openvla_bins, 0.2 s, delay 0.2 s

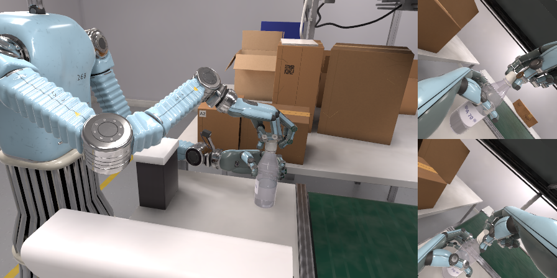R 168 11 852, 13 92 37, 99 -11 -6, 40, tips 16 61 127, 25 118 128, 7 118 127, -9 63 71, -21 62 61. L 170 90 887, 27 39 -88, -96 10 -25, 63, tips 17 -43 128, 25 -122 128, 6 -122 128, -11 -123 123, -28 -120 106. Camera 542, 2 -92 -40

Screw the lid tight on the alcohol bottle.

128 128 128 130 80 108 94 128 128 128 128 128 128 128 128 128 128 128 128 128 128 128 128 128 128 128 128 128 112 128 128 128 128 128 128 128 128 128 128 128 128 128 128 128
